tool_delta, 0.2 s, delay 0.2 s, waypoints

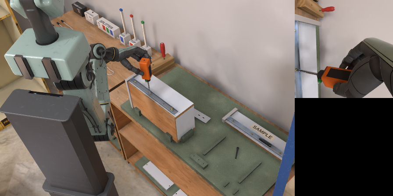R -160 1084 1257, 67 70 -25, 33 2 94, 35, tips 21 28 149, 27 82 150, 5 82 150, -15 82 145. Base. Camera 2252, -9 71 69, 99 13 0

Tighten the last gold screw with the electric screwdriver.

R498497497491500491486t502542484i499476492m501488496r500497500 B500500500
